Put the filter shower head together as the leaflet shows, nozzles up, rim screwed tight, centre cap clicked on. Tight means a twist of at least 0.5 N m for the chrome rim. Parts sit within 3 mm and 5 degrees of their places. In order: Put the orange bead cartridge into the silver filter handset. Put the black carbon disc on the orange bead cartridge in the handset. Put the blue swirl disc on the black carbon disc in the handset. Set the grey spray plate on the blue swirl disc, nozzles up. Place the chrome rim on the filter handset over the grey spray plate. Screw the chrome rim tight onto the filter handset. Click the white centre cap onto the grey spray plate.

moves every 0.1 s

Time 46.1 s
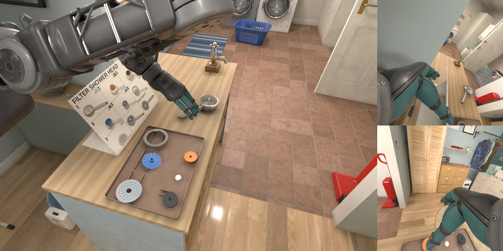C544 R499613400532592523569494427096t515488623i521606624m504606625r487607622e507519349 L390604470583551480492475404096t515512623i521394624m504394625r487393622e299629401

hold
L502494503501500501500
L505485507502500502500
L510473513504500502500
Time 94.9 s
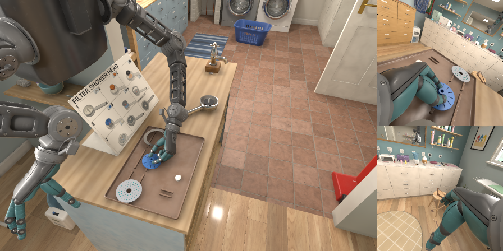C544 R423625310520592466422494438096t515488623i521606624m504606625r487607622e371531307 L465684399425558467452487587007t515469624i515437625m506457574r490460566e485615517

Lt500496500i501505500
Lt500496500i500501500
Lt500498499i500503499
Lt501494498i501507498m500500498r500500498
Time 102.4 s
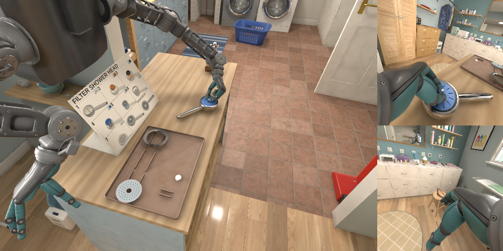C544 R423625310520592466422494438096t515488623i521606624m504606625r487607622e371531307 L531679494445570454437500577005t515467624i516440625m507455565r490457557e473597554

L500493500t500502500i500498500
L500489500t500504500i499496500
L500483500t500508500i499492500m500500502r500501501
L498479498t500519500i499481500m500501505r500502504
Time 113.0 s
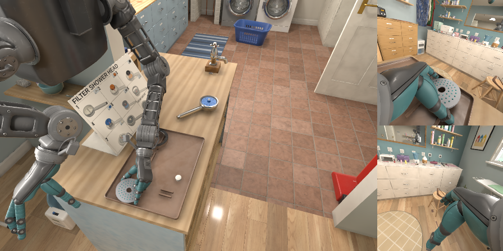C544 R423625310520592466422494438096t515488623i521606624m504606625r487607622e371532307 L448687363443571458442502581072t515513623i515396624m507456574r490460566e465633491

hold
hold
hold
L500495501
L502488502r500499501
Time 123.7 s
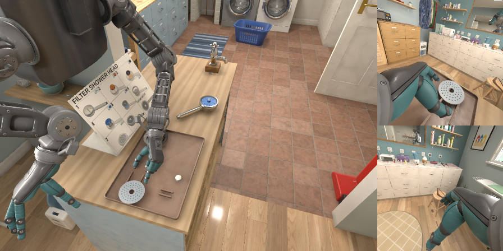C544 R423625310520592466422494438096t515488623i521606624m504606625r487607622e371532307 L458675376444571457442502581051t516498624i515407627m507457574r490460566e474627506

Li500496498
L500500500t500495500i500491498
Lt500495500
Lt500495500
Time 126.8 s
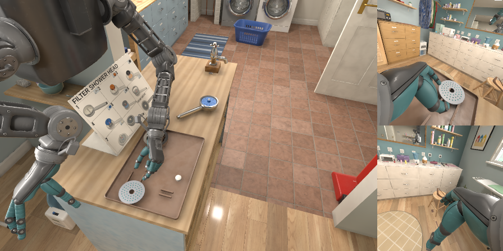C544 R423625310520592466422494438096t515488623i521606624m504606625r487607622e371532307 L458675376444571458442502581033t515488624i516424626m507457574r490460566e474627506

Li500506500e503498500
L500499500i500506500e512491498
Li500506500e520485496
Li500506500e521483494
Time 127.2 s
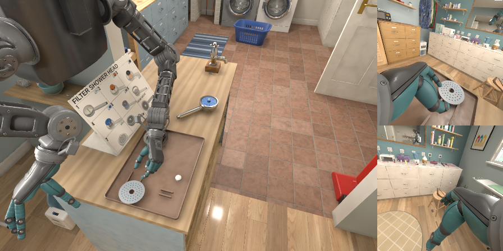C544 R423625310520592466422494438096t515488623i521606624m504606625r487607622e371532307 L458675376444571457442502581029t515488624i516431626m507457574r490460566e478624505

Li500506500e520483494
L500500500i500506500e518483493
Li500506500e514486494
Li500506500
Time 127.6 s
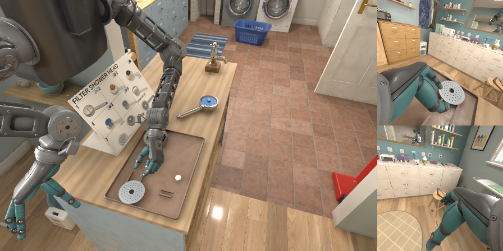C544 R423625310520592466422494438096t515488623i521606624m504606625r487607622e371531307 L458675376444571458442502581025t515488624i516438626m507457574r490460566e486617503

Li501507500
Li501507500
Li501507499
Lt500493500
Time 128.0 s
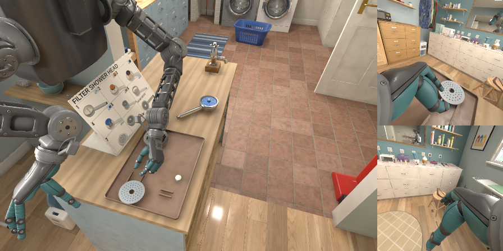C544 R423625310520592466422494438096t515488623i521606624m504606625r487607622e371532307 L458675376444571458442502581021t515488624i517446626m507457574r490460566e486617502

Lt500488499i501507497m500500498r500500498
Lt500492500i500501500m499500500r500501500
Lt500494500r500500501
L499500499500499500500t500499500i498486502r500500501
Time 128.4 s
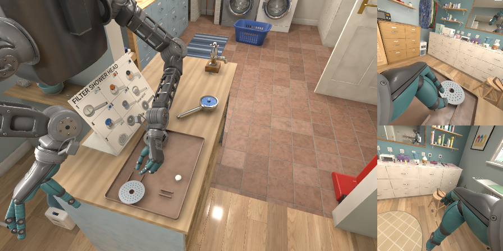C544 R423625310520592466422494438096t515488623i521606624m504606625r487607622e371532307 L458675376444571458442502581010t515478624i517449625m506457574r490460566e486617502

L498502497501497499500t500512500i499472500
L496503495502493498500t500525500i498462500
L494504493503489498500t500532499i499457498
L493506491504487498500
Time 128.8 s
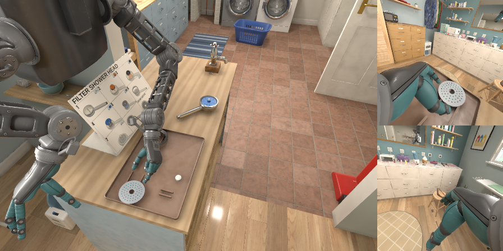C544 R423625310520592466422494438096t515488623i521606624m504606625r487607622e371532307 L457676374450573455434501575053t515501625i515408626m506457574r490460566e478624503

L493506490504486497500
L493506490504486497500e469521490
L493506491504487497500
L495505492503489497500
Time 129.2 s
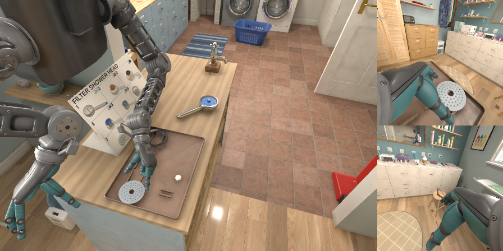C544 R423625310520592466421494438096t515488623i521606624m504606625r487607622e371532307 L455679370460577451422500562070t515512623i515396624m506457574r490460566e465633499

L496503494502491498500
L497502496501494499500
L499501498501497499500
hold
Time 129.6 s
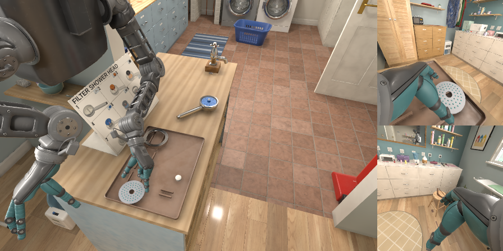C544 R423625310520592466421494438096t515488623i521606624m504606625r487607622e371532307 L453680368468580449415500553070t515512623i515396624m506457574r490460566e459636496

L500500500
hold
L499500499
L498500497
L497501496
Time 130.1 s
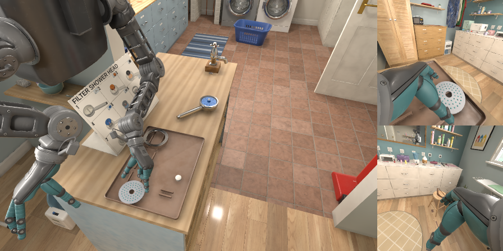C544 R423625310520592466422494438096t515488623i521606624m504606625r487607622e371532307 L453680367469580449415500553070t515512623i515396624m506457574r490460566e459636496

L497502495
L497502495
L497502495
L497501496
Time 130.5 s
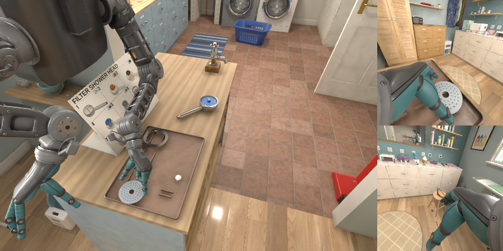C544 R423625310520592466422494438096t515488623i521606624m504606625r487607622e371532307 L452681365469580449415500553070t515512623i515396624m506457574r490460566e458637493

L497501496
L498502495
L498503495
L498503496
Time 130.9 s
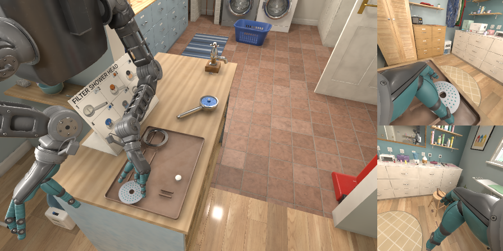C544 R423625310520592466422494438096t515488623i521606624m504606625r487607622e371532307 L451682363469580449415500553070t515512623i515396624m506457574r490460566e457637491

L498504498
L498505498
L499506499
L500506500
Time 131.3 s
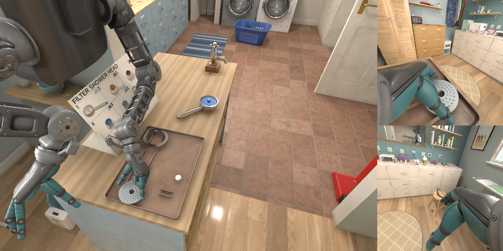C544 R423625310520592466422494438096t515488623i521606624m504606625r487607622e371532307 L450684362469580449415500553070t515512623i515396624m506457574r490460566e455637490

L500506500
L500505500
hold
hold
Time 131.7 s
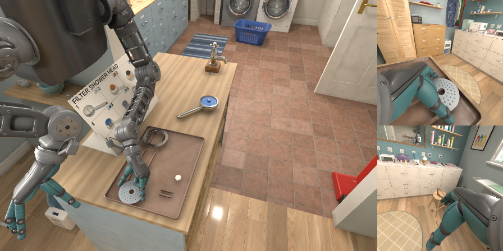C544 R423625310520592466422494438096t515488623i521606624m504606625r487607622e371532307 L450686362469580449415500553070t515512623i515396624m506457574r490460566e455638490

hold
hold
Lt500496501i500505501
hold
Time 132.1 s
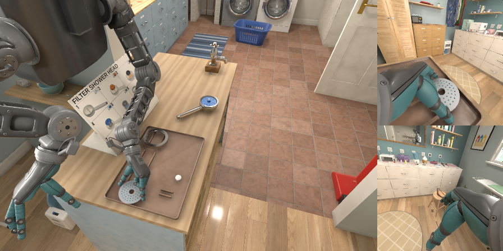C544 R423625310520592466422494438096t515488623i521606624m504606625r487607622e371532307 L450686362469580449415500553068t515511623i515398625m506457574r490460566e455638490

Lt500492501i500504500
Lt500492502i500500501
Lt500488503i500503501m501500497r500500497
Lt499490502i500505501
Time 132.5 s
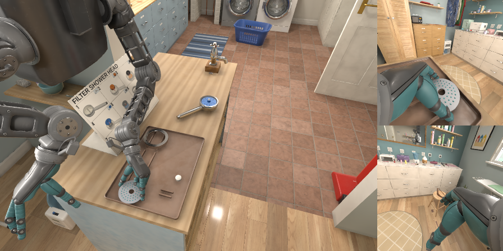C544 R423625310520592466422494438096t515488623i521606624m504606625r487607622e371532307 L450686362469580449415500553065t515508624i515399625m506457574r490460566e455638490

Li500509502m500500497r500500497
Lm500500497r500500497
Lm500500497
Lt500493502i500508502m500500497r500500497
hold
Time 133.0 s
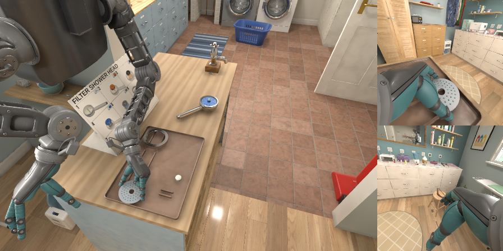C544 R423625310520592466422494438096t515488623i521606624m504606625r487607622e371532307 L450686362469580449415500553064t515508624i515400625m506457568r490460560e455638490

Lm500500497r500499498
hold
hold
Lm500499499r500499499
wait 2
L501489501e507497502
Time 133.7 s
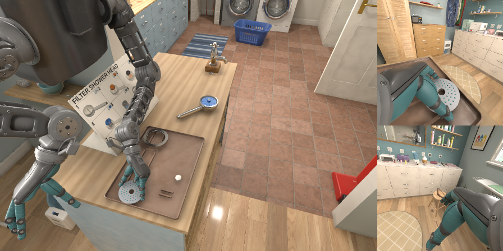C544 R423625310520592466422494438096t515488623i521606624m504606625r487607622e371532307 L450686362469580449415500553064t515507624i515400626m506456564r490458558e455638490

L504478504e511496505
L517473513500496500500t500493501i500504501e512496514
L529475523500492500500e511497523
L536484530500491500500t500503498i500496498m500501510r500502508e509496528
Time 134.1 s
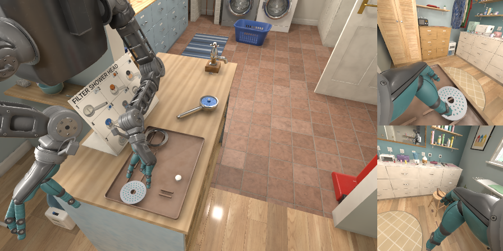C544 R423625310520592466422494438096t515488623i521606624m504606625r487607622e371532307 L459675369473580447411500546052t515498626i515407627m506456565r490458558e460636496

L524494520500494500500t500503498i500496498e505497519
Lt500501498i500496498
L500500499t500497499i500496498r500500502
Lt500494500i500496498
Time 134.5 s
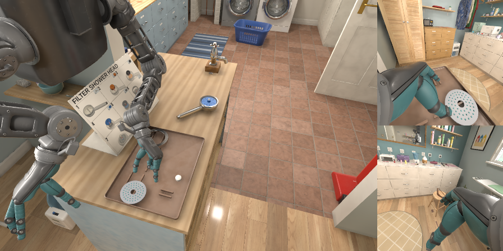C544 R423625310520592466422494438096t515488623i521606624m504606625r487607622e371532307 L463674373475580446410500543052t515499624i515407627m506457574r490460566e461635501

Lt500493500i500496498
Lt500493501i500491498
Lt500494500
Lt500495500
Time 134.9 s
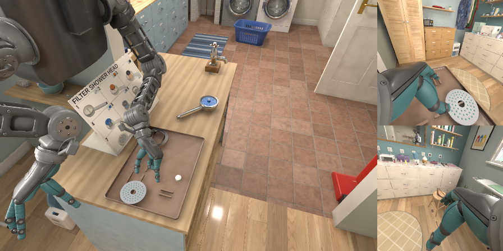C544 R423625310520592466422494438096t515488623i521606624m504606625r487607622e371532307 L463674373475580446410500543047t515491624i515400626m506457574r490460566e461635501

hold
Lt500496500
hold
Lt500497500
Lt500497500
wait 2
Lt500502500i500501500
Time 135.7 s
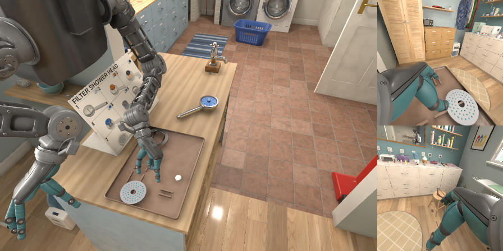C544 R423625310520592466422494438096t515488623i521606624m504606625r487607622e371531307 L463674373475580446410500543041t516484624i515399625m506457574r490460566e461635501

Lt500498500i500505502m500500499r500500499
Li500502500m500499500r500500501
Lt500498500i500500499r500500501
Lt500499500i500501499
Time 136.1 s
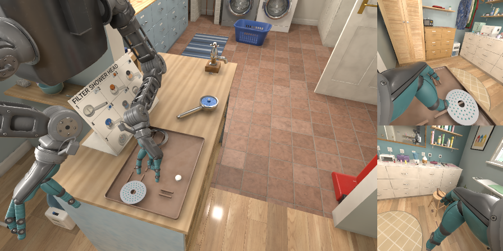C544 R423625310520592466422494438096t515488623i521606624m504606625r487607622e371531307 L463674373475580446410500543038t516483624i515403626m506456574r490460566e461635501

Lt500499500i500503500
Li500505500m500501500
Li500505500
Lt500504500i500504500r500500499
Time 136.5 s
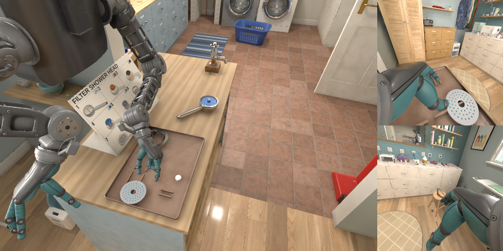C544 R423625310520592466422494438096t515488623i521606624m504606625r487607622e371532307 L463674373475580446410500543035t516482624i515408626m506457574r490460567e461635501

Li500504500
Li500504500
Lt500502500i500504500
Li500504500
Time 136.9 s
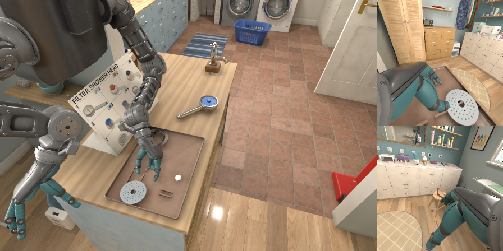C544 R423625310520592466422494438096t515488623i521606624m504606625r487607622e371532307 L463674373475580446410500543036t516486624i515413626m506457574r490460566e461635501

Lt500501500i500504500
Li500504500
Li500504500
Li500505500
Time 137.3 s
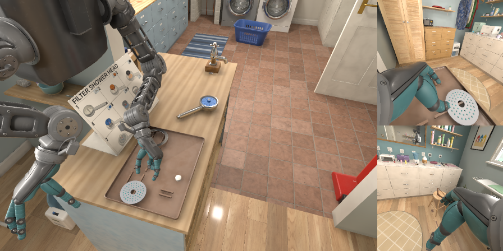C544 R423625310520592466422494438096t515488623i521606624m504606625r487607622e371532307 L463674373475580446410500543034t515487624i515418626m506457574r490460566e461635501

Lt500501500i500505500
Li500505500
Li500505500
Li500505500
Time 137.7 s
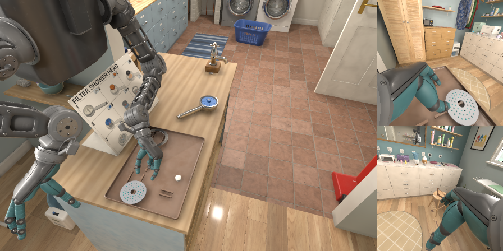C544 R423625310520592466422494438096t515488623i521606624m504606625r487607622e371532307 L463674373475580446410500543032t515488624i515425626m506457574r490460566e461635501

Li500505500
Li500505500
Li500506500
Li500506500
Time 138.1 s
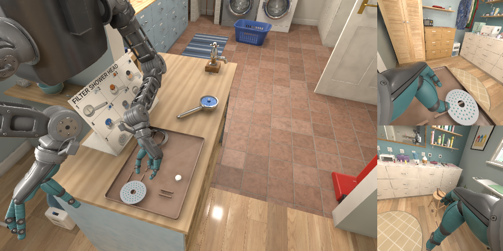C544 R423625310520592466422494438096t515488623i521606624m504606625r487607622e371532307 L463674373475580446410500543029t515488624i516431626m506457574r490460566e461635501

Li500506500
Li500506500
Li500506500
Li500506500
